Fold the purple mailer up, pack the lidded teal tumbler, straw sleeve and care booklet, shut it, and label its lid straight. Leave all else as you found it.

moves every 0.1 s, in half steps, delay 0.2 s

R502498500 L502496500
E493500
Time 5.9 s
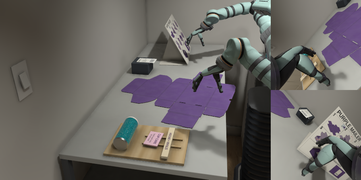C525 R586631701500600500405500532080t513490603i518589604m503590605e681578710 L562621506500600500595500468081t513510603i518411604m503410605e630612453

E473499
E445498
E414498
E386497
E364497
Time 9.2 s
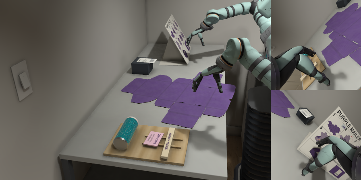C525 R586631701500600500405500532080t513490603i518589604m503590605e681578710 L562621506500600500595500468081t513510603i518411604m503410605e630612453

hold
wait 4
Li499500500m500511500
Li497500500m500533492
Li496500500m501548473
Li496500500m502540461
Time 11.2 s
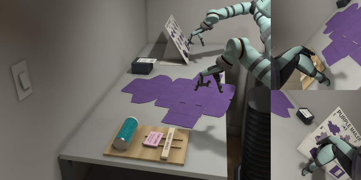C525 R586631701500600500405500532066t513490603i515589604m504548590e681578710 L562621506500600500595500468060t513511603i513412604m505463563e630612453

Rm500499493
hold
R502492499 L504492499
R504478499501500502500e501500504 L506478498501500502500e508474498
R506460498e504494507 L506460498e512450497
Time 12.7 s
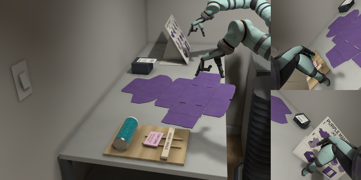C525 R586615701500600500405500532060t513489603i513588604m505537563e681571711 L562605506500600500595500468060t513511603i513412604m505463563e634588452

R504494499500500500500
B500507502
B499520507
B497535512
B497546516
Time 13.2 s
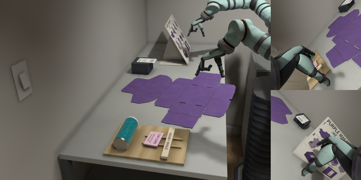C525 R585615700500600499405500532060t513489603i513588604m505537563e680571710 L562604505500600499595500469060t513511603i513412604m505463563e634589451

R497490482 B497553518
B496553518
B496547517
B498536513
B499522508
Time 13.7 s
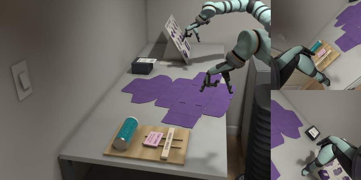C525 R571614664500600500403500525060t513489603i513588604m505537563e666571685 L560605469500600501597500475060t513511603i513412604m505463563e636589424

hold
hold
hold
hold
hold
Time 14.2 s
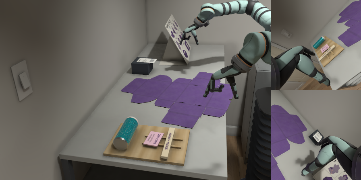C525 R567615657500600500403500524060t513489603i513588604m505537563e661571675 L560604461500600500597500477060t513511603i513412604m505463563e636588412

hold
hold
hold
hold
R502498502
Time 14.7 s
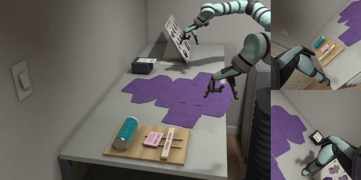C525 R567614655500600500403500523060t513489603i513588604m505537563e661571675 L560605460500600500597500477060t513511603i513412604m505463563e637589412

R503498495496500501500
R505500485490500500500
R505500475484502499500
R508502466475504499500
R510502455467504498500
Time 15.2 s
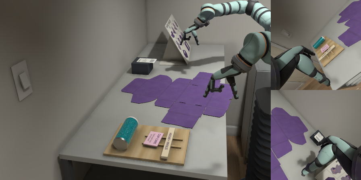C525 R568615653500600495403501524060t513489603i513588604m505537563e661571675 L560605460500600500597500477060t513511603i513412604m505463563e637589412

R510500447459506498500
R513494437451508497500e504502501
R513488430442510495500e506500501
R515480426435512492500e507506503
R515472426431516489500e507506503
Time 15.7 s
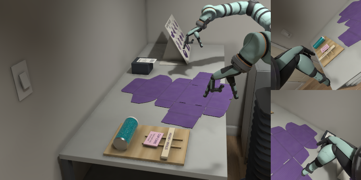C525 R570615637501591458405514527060t513489603i513588604m505537563e662572675 L560605460500600500597500477060t513511603i513412604m505463563e637589412

R513458428424522486500
R510448433417526483500
R505440442412530478500
R498434458409534472500e509508502
R493432473406536467500e511504502
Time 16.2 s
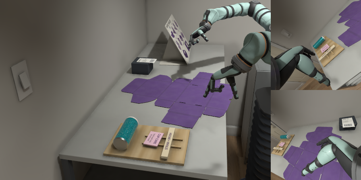C525 R573603616496541409414545524060t513489603i513588604m505537563e665574676 L560605460500600500597500477060t513511603i513412604m505463563e637589412

R486436490405540461500e511504502
R479442508404542453500e513506504
R476456525405544449500e511506502
R474474537406546444500e511506502
R476496547405546438500e511508502
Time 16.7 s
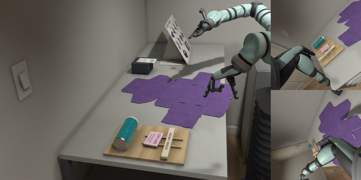C525 R567584613459464416445583492060t513489603i513588604m505537563e668575677 L560605460500600500597500477060t513511603i513412604m505463563e637589412

R483518552406546434500e513506502
R489540551412546431500
R500558545415544428500
R513574534417542426500e508504500
R527584523423540423500e513502502
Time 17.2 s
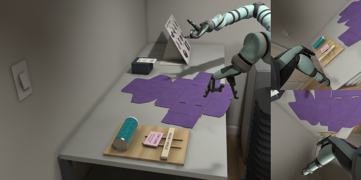C525 R560589629408463487480573434060t513489603i513588604m505537563e671576677 L560605460500600500597500477060t513511603i513412604m505463563e637589412

R542586508429538424500e510500500
R554584494433536425500e508500500
R562578484437532426500e508500500
R571570475442528427500e508500500
R573558466448526430500e504502501
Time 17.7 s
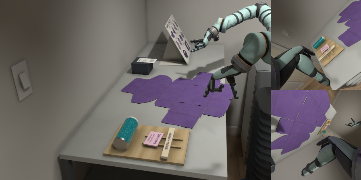C525 R570616633411540524485524404060t513489603i513588604m505537563e675576677 L560604460500600500597500477060t513511603i513412604m505463563e637588412

R574544462453522435500e502504500
R574532460458518441500
R568522461463516446500
R560512464468512451500
R553506468472510458500
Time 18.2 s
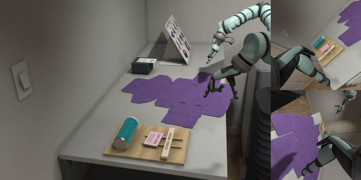C525 R592631623458590509467494406060t513489603i513588604m505537563e677576677 L560605460500600500597500477060t513511603i513412604m505463563e637589412

R544500473478508468500
R535498479483504475500
R526496485488502480500
R517496491493502487500
hold
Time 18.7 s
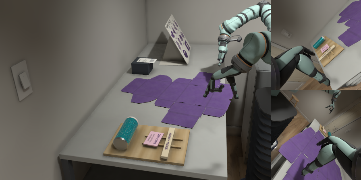C525 R605633615490599490457486411060t513489603i513588604m505537563e679575677 L560605460500600500597500477060t513511603i513412604m505463563e637589412

hold
R502498500498500500500
hold
L505498503500502500500t500496501i500504501
L512502510500510500500t500492501i500509498
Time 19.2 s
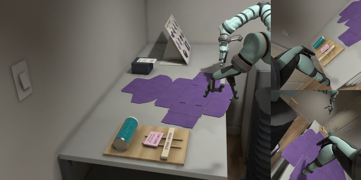C525 R606633614494599487456486412060t513489603i513588604m505537563e678575677 L560605460500600500597500477060t513511603i513412604m505463563e637589412

L522508522502520502500t500489497i500512492
L536516542504534501500t500488491i500510489
L547522556504546501500t500488487i500508488
L552526561504552501500t500490495i500502500m500500499
L555526563504554501500t500501499i500499499m500500499
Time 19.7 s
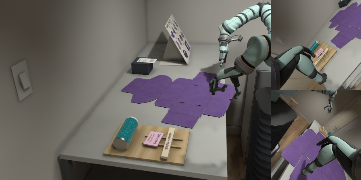C525 R606633614494599487456486412060t513489603i513588604m505537563e678575677 L566608467499600502591501458039t513496599i513427597m505463563e638592412

L555526565504556501500t500499497i500501497m501500500
L549528568506556501500t500496500i501507498m500500499
L536528571506556501500t501485498i502515497m500500497
L518526576506556501500t500501498i500500498m500500501
Re498504500 L497524580506554501500t499503497i499496498e432462517
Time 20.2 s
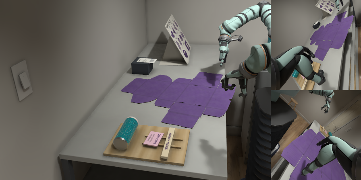C525 R607633614494599487456486412060t513489603i513588604m505537563e678575677 L579616486499600506557505418029t513489594i513433593m505463562e637600412

L483524581504550501500t499507497m500500502e419444525
Re498502500 L477522571505544503500e414476532
L476520566507542503500t500501499e406546542
L476520570507544503500i500499500e395584560
L474524580505550503500
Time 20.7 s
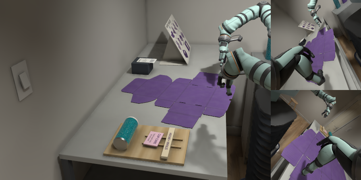C525 R606633614494599487456486412060t513489603i513588604m505537563e678576677 L577623507502600509513509401030t513490591i513432591m505463562e619591418

L473524586505552503500
L475524586505552503500
L479520573503544504500
L487512549503530504500
L495506525502516502500
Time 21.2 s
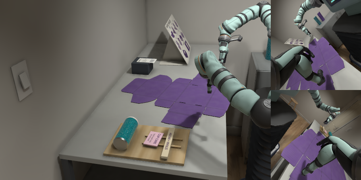C525 R606633614494599487456486412060t513489603i513588604m505537563e679576677 L569631529506599512466513407031t513490591i513431591m505463562e591611440

L500502508502506502500
hold
hold
hold
hold
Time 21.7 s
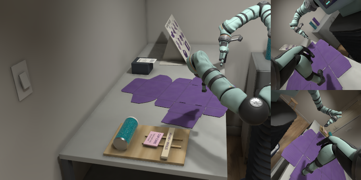C525 R607633614494599487456486412060t513489603i513588604m505537563e679575677 L568633535506599513455514412031t513490591i513431591m505463562e585614449

L502496498
L501494496
hold
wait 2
R496500503t500505501i500495501 L498500502
R489504504t500509500i500490496 L491504506
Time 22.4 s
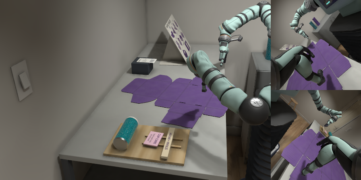C525 R606633614494599487456486412060t513489603i513588604m505537563e679576677 L568632534506599513455514412031t513490591i513431591m505463562e585614449

R479510508t500511496i500488492 L479510510
R470514514t500513489i500491488 L470514514
R466516516t500512489i500494491 L466518516
R466516516t500508499i500495500m500500499 L467518518
R466518516t500500498i500499498m500500499 L467516518
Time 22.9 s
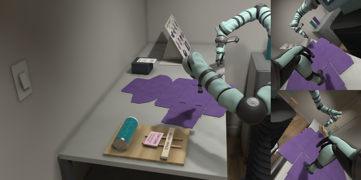C525 R602636616494599487456486411040t513502600i513573598m505537563e675580678 L563635537506599513455514412031t513490591i513431591m505463562e583615453

R464516515t500502497i500499499 L465518519
R464516515t500509496i501491497m500500499 L465518519
R464518515t500499498i500500498m500500501 L465518519
R464518515t500499498i500502500m500500501 L464518517
R464516517i499504498 L466516516
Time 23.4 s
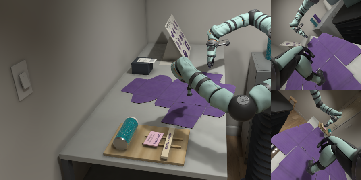C525 R591641621494599487456486411028t513511593i513568594m505537562e667588679 L553641542506599513455514412031t513490591i513431591m505463562e580617462

R464516517t500499498 L467516518
R464516515 L465518519
R464516515 L464518517
R464516515 L464516517500498500500
R464516515 L465516519
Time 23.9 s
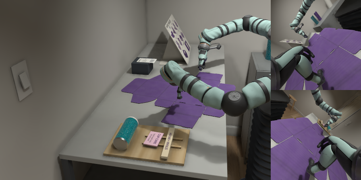C525 R581647626494599487456486411030t513510591i513569592m505537563e659595678 L542647548506599513455514412031t513490591i513431591m505463562e577618472

R464518517 L465518519
R466518516 L466518516
R466516514 L466516516
R472516511 L472518515
R479520508 L479522510498500502500
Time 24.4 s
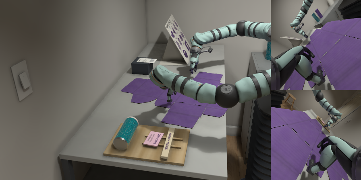C525 R570653631494599487456486411030t513510591i513569591m505537563e651602675 L532652553507599513456515411031t513490591i513431591m505463562e574617486

R488522502e484514491 L491522504
R498524500e491512494 L498522500
R502524498e491514494 L504524497
R502522498 L504524497
R502516498 L504518497
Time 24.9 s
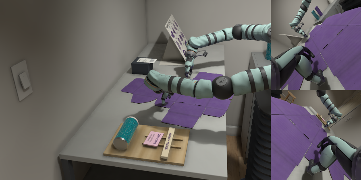C525 R565660633494599487456486412030t513510591i513569591m505537563e646606673 L526659556507599512456514411031t513490591i513431591m505463562e574614497

R502510498 L504508497
hold
hold
hold
Rt500499500
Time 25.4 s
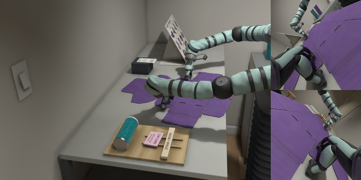C525 R565664633494599487456486412030t513510591i513569591m505537563e646609672 L526664556506599512456514411031t513490591i513431591m505463562e575615499

L506496497
R503494495 L507496497
hold
hold
hold
R502500498 L504498497
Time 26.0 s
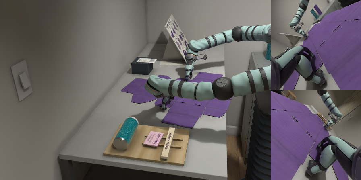C525 R565664633494599487456486412030t513509591i513569591m505537563e646609672 L526664556506599512456513411031t513490591i513431591m505463562e575616498

R502502498 L504502497
hold
hold
hold
R499498492 L509498504
R495496487 L512498512
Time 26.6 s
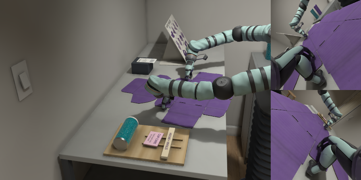C525 R565664633494599487456486412030t513509591i513569591m505537563e646609672 L526664556506599512456513411030t513490591i513431591m505463562e575616499

R493496483 L513496516
R495496483 L513496514
R498494488 L509496506
R499494492498498500500t500502500 L507496503
R493496495498496500500 L508496499502496500500
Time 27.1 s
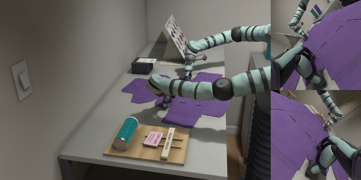C525 R563664630494599488456486411032t513508591i513569591m505537563e644609671 L528664559506599512456513411032t513492591i513431591m505463562e575617499

R485496497500492500500 L511496494502492500500
R471496497500484500500t499504499 L515498485500484500500t500497499
R459496498500478500500t498504499 L521498482500478500500
R457498496500476502500t498505498 L523498481502476500500t499496499
R458496494500476502500 L525496483502476498500
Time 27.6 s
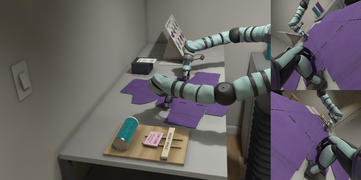C525 R560664631495599487462486409032t514508592i513569591m505537563e639610668 L530664558505599512462513408033t513493592i513431591m505463562e576620491

R468496494500480500500 L522496488502482498500t499495498
R480496493500488500500t498504498 L515498495502490500500
R491496494500494502500t498504498 L510498500502496500500
L507496505502498500500t499495498
hold
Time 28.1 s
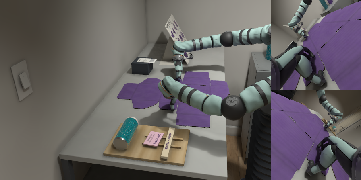C525 R550664631498599486479486403031t513509591i513569591m505537563e625612658 L534664553503599513479513403032t513492591i513431591m505463562e579626477

hold
Lt499495497
R500494492t499505497e494512491 L505494503
R500484490e495512493 L507484505
R502472487e495500497 L505472507
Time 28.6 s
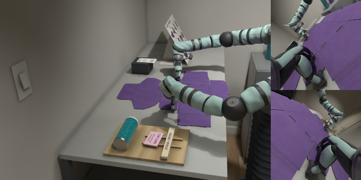C525 R550664631497599486480486403031t513509591i513569591m505537563e625612658 L534664553503599513481513403031t513491591i513431591m505463562e580626476

R501460484 L507462513
R500452476 L508454521
R496452466 L510454531
R492458459 L511458539
R491468453t500503498 L513468546
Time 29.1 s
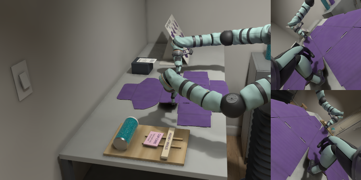C525 R550654629497599487480487403029t512510590i513569591m505537563e625611659 L535655555502599513481513403030t512490591i513431591m505463562e578623476

R490478449t500501498 L512478551
R490492449t501499499 L512492551
R491504451 L511506549t502501499
R492522459496500499500t501496500 L507522539504500499500t502504500
R494538469494500499500t501495501 L506538531506500497500t503506501
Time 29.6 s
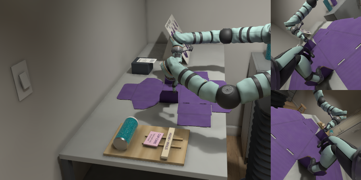C525 R547647617497599487480487403025t512515589i513569591m505537563e622607657 L538647567502599513480513403025t511484589i513431591m505463562e575618484

R495550474490500500500t502492501 L505550526507500497500t503509501
R493552475486500501500t503489501 L503552528513498495500t503509501
R495532474485500505500t502494500 L505530528516500497500t501505500
R501530475487500505500t501496499 L510532521514500499500t500503499
R503534481490500502500 L507534515510500498500t500503499
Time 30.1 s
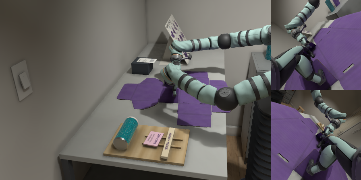C525 R545655608496598479481479404031t513509591i513569591m505538564e620614652 L539655577505598520481521404031t514490591i513431591m505462564e577623491

R499524486492500501500t500498499 L504524511508500499500t500502499
R500512492t500499499 L503512506
R503502493t499500499 L504502501
R501484496500500500500t500501499e494486501 L502484500498500500500t500500499
R500462500504500499500 L500462498496500501500t500500499
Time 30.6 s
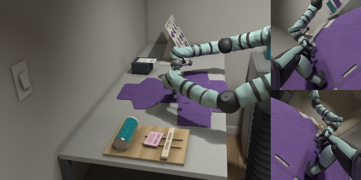C525 R545661604495596473481473406033t513507591i513569591m505537563e620619650 L540661580505596526481527406033t513492591i513431591m505463562e580628494

R503442507508500499500t500501499 L500444490494500501500
R509436515510500498500 L503436481490500502500t500500499
R509434529512500498500t500501499 L498434468486500503500t500499499
R514440540514500497500 L496440456488500502500
R527460536t500501500 L510460453492500501500t500499500
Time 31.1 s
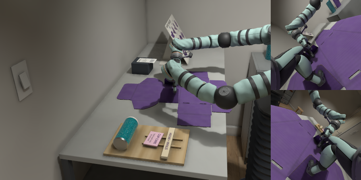C525 R545649607496598479481479404031t513509591i513569591m505537563e620612653 L539649577504598520481520404032t513491591i513431591m505463562e577622491

R544480530504500497500 L528480454e498492447
R568488536 L548488440498500500500e507502428
R587490541502500500500 L566490427498500498500
R598502533 L579502430
R600520524e584494545 L584520437
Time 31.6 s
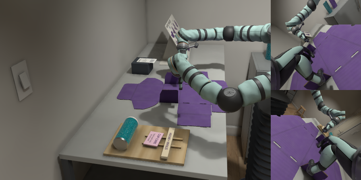C525 R557641618497599485480485403030t513510591i513569591m505537563e629605663 L546642562502599514481514403031t513490591i513431591m505463562e576617477

R601532518 L585532441
R598536514 L583538446
R596542513 L584542450
R591544507 L581544456
R569542501 L564542470
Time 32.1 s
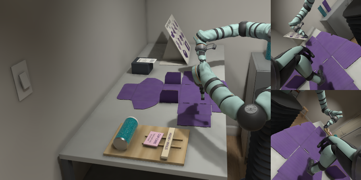C525 R584649624497599486480486403030t513510591i513569591m505537563e654603676 L569649546502599514481514403031t513490591i513431591m505463562e586622453

R544536496 L542536484
R522522496 L519522494
hold
L502500500
hold
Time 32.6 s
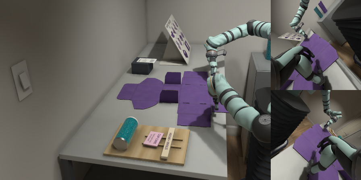C525 R598658625497599486480485403030t513510591i513569591m505537563e667602678 L581658540503599514481514403031t513490591i513431591m505463562e595628444

R502500500 L502500500
R502520500502498500500 L502520500500500502500
R502538498 L500538502
R499528492 L501528508
R497508486 L502508512
